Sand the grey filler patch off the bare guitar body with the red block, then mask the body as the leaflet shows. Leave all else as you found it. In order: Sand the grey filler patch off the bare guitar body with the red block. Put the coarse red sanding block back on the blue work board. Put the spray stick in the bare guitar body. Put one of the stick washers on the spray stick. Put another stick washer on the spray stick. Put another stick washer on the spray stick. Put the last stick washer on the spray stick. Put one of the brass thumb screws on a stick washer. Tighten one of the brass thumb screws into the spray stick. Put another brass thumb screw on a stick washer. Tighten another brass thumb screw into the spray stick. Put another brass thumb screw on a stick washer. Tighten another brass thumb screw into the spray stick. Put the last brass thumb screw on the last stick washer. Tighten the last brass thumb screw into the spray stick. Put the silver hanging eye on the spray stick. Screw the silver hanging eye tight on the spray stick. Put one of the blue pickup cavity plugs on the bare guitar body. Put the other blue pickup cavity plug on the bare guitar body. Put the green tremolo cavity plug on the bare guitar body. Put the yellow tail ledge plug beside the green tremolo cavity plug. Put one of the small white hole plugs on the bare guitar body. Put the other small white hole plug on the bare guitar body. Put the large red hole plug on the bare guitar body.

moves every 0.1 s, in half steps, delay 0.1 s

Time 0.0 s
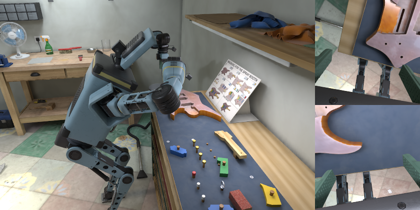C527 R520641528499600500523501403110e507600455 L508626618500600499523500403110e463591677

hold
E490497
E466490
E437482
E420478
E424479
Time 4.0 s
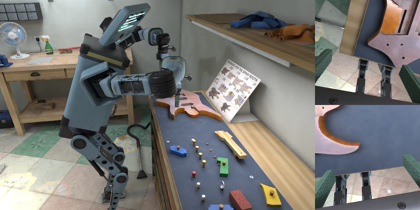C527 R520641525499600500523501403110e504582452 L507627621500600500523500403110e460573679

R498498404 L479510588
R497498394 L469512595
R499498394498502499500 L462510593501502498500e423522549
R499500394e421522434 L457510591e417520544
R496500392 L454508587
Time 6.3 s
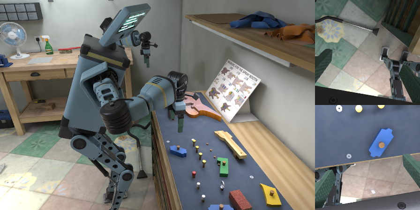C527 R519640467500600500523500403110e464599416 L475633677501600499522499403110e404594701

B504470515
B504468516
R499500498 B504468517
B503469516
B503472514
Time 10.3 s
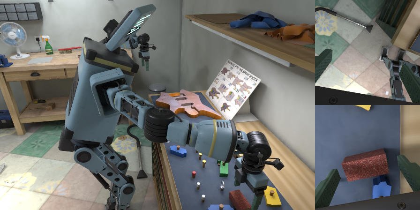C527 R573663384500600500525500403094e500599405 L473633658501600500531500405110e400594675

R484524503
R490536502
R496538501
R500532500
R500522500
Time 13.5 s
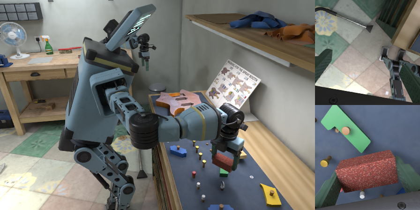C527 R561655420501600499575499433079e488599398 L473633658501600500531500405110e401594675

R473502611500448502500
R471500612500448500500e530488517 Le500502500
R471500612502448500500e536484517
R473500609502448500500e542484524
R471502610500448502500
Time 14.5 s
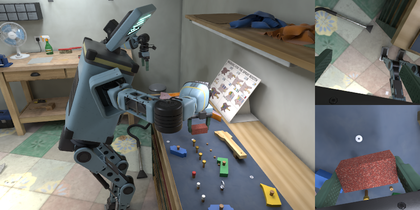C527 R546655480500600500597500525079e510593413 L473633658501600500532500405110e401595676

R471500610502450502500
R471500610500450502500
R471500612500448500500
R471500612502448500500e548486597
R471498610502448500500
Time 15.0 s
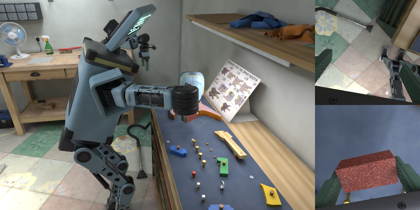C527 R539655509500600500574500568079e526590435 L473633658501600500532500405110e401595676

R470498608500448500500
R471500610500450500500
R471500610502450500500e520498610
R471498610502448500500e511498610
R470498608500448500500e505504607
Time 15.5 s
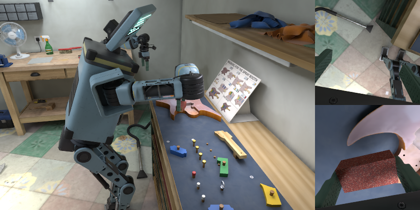C527 R531655539500600500534500594079e535588464 L473633658500600500532500405110e401595676

R470500608500446500500e497506609
R471502603502446500500e490508604
R476504586502454500500e488508582
R482506563502468500500
R490508541500482500500
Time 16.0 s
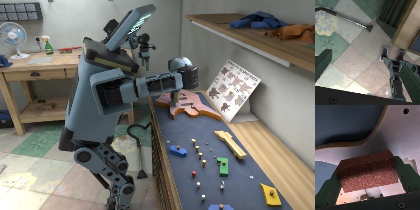C527 R524655567500600500486500599079e534590492 L473633658501600500532500405110e401595676

R495510525
R496508511
hold
hold
hold
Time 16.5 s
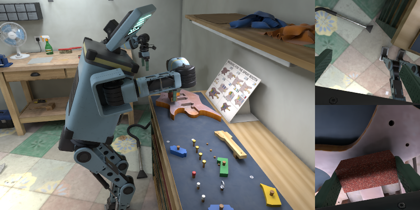C527 R522657573500600500478500597079e532592498 L473633658501600500531500405110e401595676

R513512491
R522524486
R516526489
R505520495
R500518500
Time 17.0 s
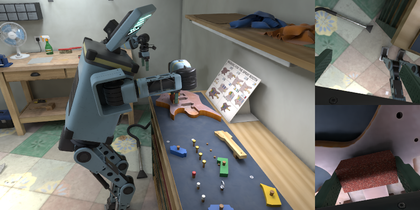C527 R525661571500600500478500597079e533594496 L474633658501600500532500405110e401595676

R501516496
R509512464
R515516440e513500442
R500516480e503500485
R482516542e489506547
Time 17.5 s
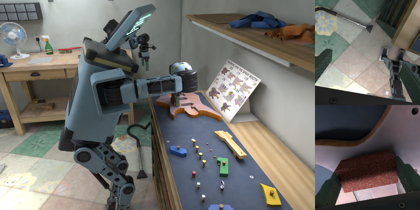C527 R526663565500600500478500598079e534595490 L473633658501600500532500405110e401595676

R471516593e475512592
R477514598
R497514525
R521514439
R531516390e531496396
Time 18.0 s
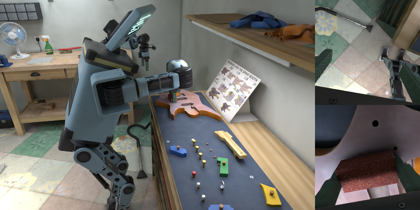C527 R523663579500600500478500597079e530595504 L473634658501600500532500405110e401595676

R524516395
R499514472
R479514557
R470514606
R475514601e470512594
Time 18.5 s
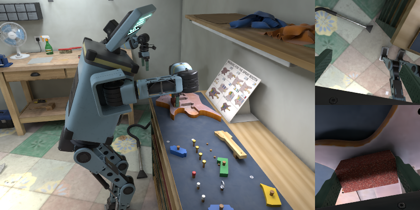C527 R525663568500600500478500598079e534595494 L473633657501600500531500405110e401595676

R498514523e492502522
R521514439e519498441
R532514392e531498396
R522514396e523500402
R499514474e507506472
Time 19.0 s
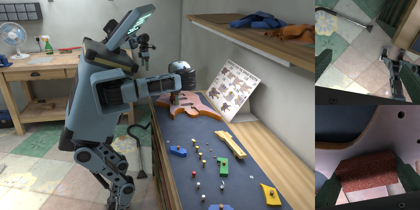C527 R526663568500600500478500598079e534594494 L473633658501600500532500405110e401595676

R479514557e488510555
R470514606e473512603 Le498494500
R477514600
R499514525
R521514439
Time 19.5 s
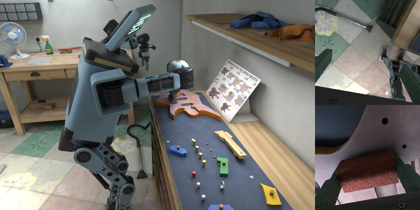C527 R523663576500600500478500598079e530595504 L473633658501600500531500405110e401594675

R530514392
R522514396e523496402
R500514471e506498476
R478516555e487508558
R470514606e473516601
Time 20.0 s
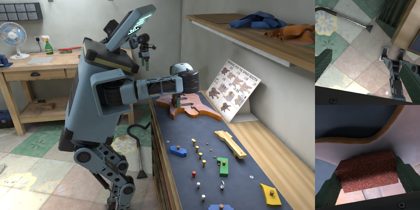C527 R527663563500600500478500598079e535594489 L473633657501600500531500405110e401594676

R475514603e470516594
R499514525e494510520
R521514439e521502439
R529514390e531498396
R522514396e523498402
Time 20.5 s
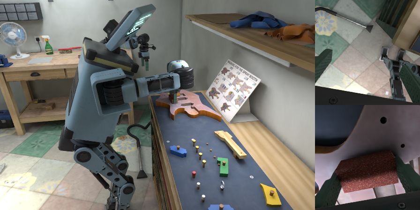C527 R524663574500600500478500598079e532595499 L473634658501600500532499405110e400594676

R501514473e506504476
R479514557e487512560
R470514606e473516603
R475514601e470516594
R498514523e494508520
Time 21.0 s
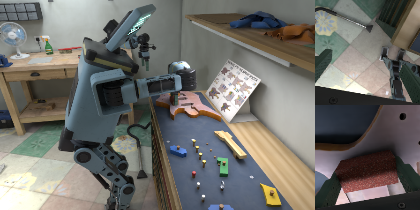C527 R524663574500600500478500598079e532595499 L473633658501600500531500405110e401594675

R521514439e521504439
R532514392e531498396
R524514395e523498402
R499514474e506504476
R477514558e487510558
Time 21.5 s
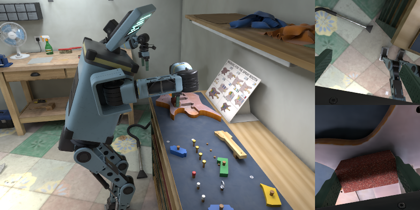C527 R527663563500600500478500598079e535594489 L473633658501600500531500405110e400594675

R470514606e473514601
R475514601e470516594
R498514523e494510520
R521514439e521502439
R532514392e531498396
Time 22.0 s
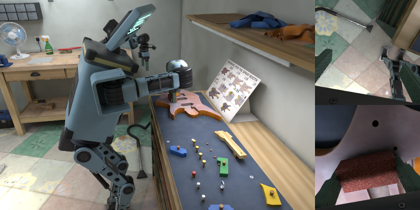C527 R522663580500600500478500597079e530595504 L473633658501600500532500405110e400594675

R522514396e523498402
R499514472e507506472
R479514557e487512560
R470514606e473514601
R475514603e470514594
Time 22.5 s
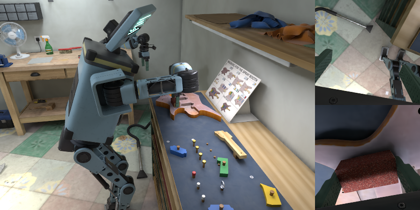C527 R526663565500600500478500598079e534594494 L473633657501600500531500405110e401594675

R499514525e494510520
R521514439e521502439
R529514390500500500500e531498396
R522514396e523498402
R501514473e506504476
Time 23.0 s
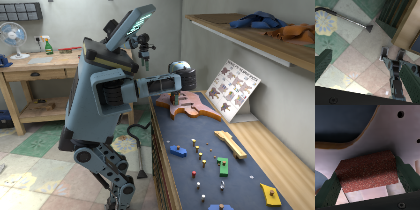C527 R526663568500600500478500598079e534594494 L473633658501600500532499405110e400594676

R479514557e487514560
R470514606e473516601
R477514600e470514594
R498514523e494508520
R521514439e521502441
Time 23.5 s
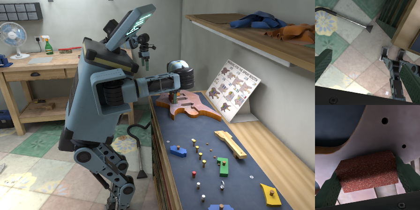C527 R523663579500600500478500598079e530595504 L473633658501600500531500405110e401594675

R530514392e531498396
R522514396e523498402
R501514473e505504475
R479514557e487510558
R470514606e473514601
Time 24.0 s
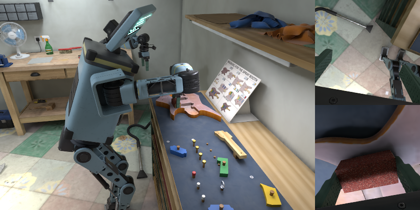C527 R527663562500600500478500598079e535594489 L473633658501600500531500405110e401594675

R477514600e471518591
R498514523e494510522
R521514439e521502439
R530514392e531498396
R525514389e524496395
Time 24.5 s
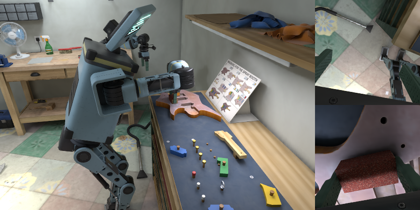C527 R523663577500600500478500597079e532595499 L473634658501600500532499405110e400594676

R514514428
R504514471
hold
hold
R485516540
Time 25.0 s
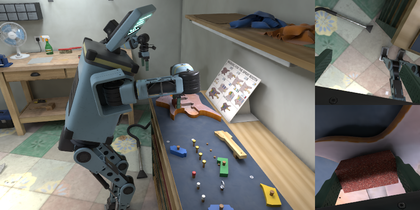C527 R527663560500600500478500597079e535594485 L473633658501600500532499405110e401594676

R470518583
R465518611e472516607
R475518601e470514594
R499518525e492510524
R521518441e521506439
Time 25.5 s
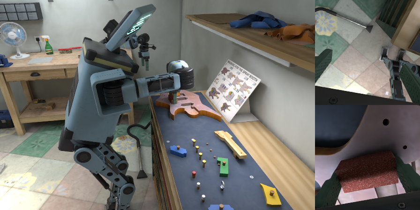C527 R522663578500600500478500598079e530595504 L473633658501600500531500405110e401594675

R530518392e531500396
R524518393e524498402
R500518469e506504476
R478518555e488514555
R470518606e475520599
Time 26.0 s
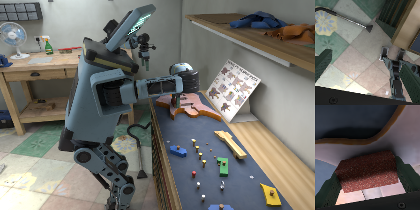C527 R526663563500600500478500598079e535594489 L473633657501600500531500405110e401594676

R475518603e470518594
R499518525e492510524
R521518439e519502443
R531518390e531502398
R524518393e524500402
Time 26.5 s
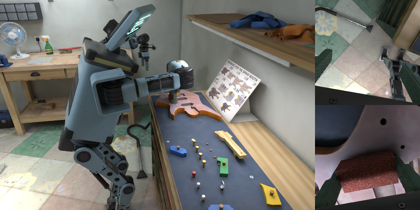C527 R524663574500600500478500597079e532595499 L473634659501600500532499405110e400594676

R500518471e506504476
R478518555e488512555
R468518606e473518603
R475518601e470518594
R499518525e492512524
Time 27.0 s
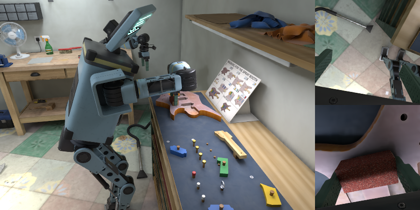C527 R523663573500600500478500598079e532595499 L473633657501600500531500405110e401594675

R521518441e521506439
R529518390e531500396
R524518393e523498402
R500518471
R478518555
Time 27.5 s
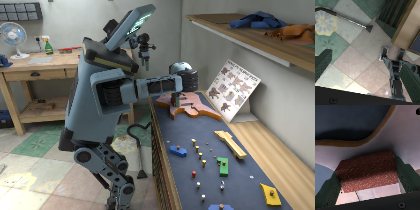C527 R526663565500600500478500598079e535594489 L473633658501600500531499405110e400594676

R470518604
R475518603
R499518525e492508524
R521518439e519498441
R529518390e531498396
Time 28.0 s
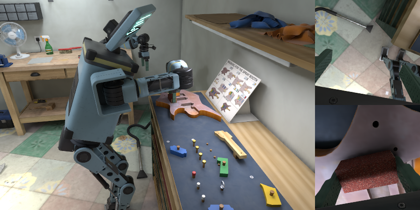C527 R522663580500600500478500597079e531596504 L473633658501600500531500405110e401594676

R524518395e524500402
R500518471e507506472
R478518555e488512555
R470518606e473516603
R475518603
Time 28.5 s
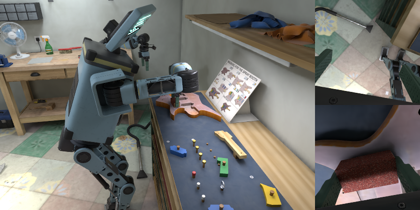C527 R525663567500600500478500598079e534594494 L473633657501600500531500405110e401594675

R497518525
R521518439
R531518390e531498396
R524518393e524496402
R499518472e505504475
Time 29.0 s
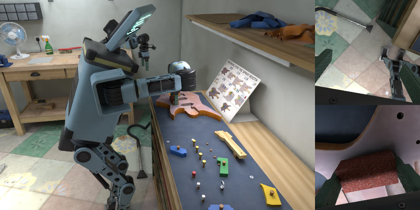C527 R525663568500600500478500598079e534595494 L473633658501600500532499405110e400594676

R478518555e487514560
R470518604e475518599
R475518603e470518596
R497518525e492510524
R521518439e519502443
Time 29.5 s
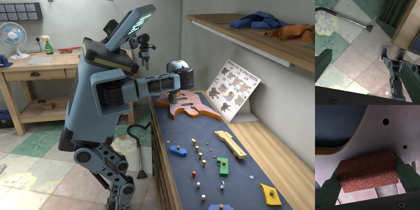C527 R523663578500600500478500598079e530595504 L473633658501600500531500405110e401594675

R531518390e531500396
R524518393e524502402
R500518471e507508472
R478518555e488512555
R470518606e473514603
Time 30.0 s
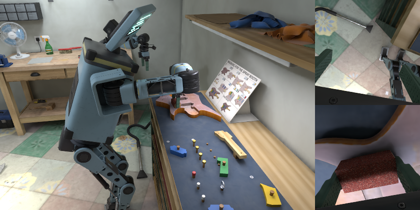C527 R526663563500600500478500598079e535594489 L473633657501600500531500405110e401594676

R475518603
R497518525
R519518441
R529518390e531500396
R524518393e524498402
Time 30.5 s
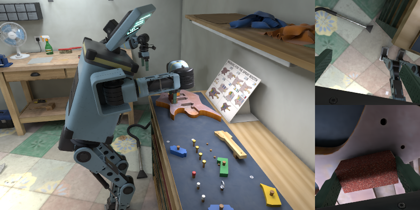C527 R523663577500600500478500597079e532595499 L473633658501600500532499405110e400594676

R500518471e506504476
R479518557e488512555
R470518606e475520599
R475518601e470516594
R499518525
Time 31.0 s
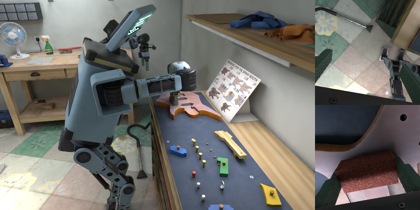C527 R524663570500600500478500598079e532595499 L473633657501600500531500405110e401594675

R521518439
R531518390
R524518393e523500402
R500518471e506500476
R478518555
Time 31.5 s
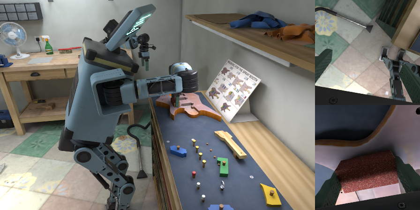C527 R526663565500600500478500598079e535594489 L473633658501600500532500405110e400594676

R470518606
R475518603
R497518525
R519518439e519500441
R529518390e531494396
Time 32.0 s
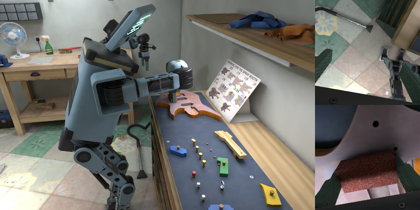C527 R523663579500600500477500597079e531596504 L473633658501600500532499405110e401594676

R524518393e524498402
R500518471e506504476
R480518555
R470518606
R475518601
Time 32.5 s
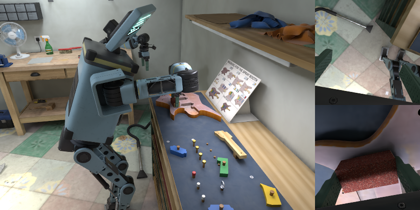C527 R525663567500600500478500598079e534594493 L473633657501600500531500405110e401594675

R497518525
R521518439e519500443
R531518390e531494396
R527518387e524498393
R514518426e513504430
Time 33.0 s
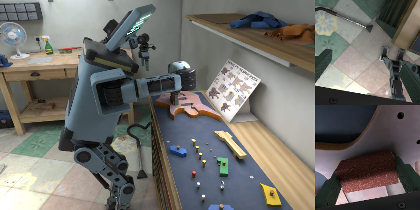C527 R525663568500600500478500598079e534594494 L473633658501600500532499405110e400594676

hold
hold
hold
R485518540
R472518585
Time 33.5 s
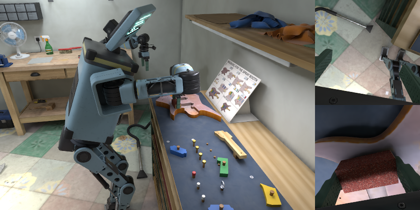C527 R527663559500600500478500597079e535594485 L473633658501600500531500405110e400594675

R468518614e473516609
R475518601e470514596
R499518525e492508524
R521518439e519502441
R531518390e531500396
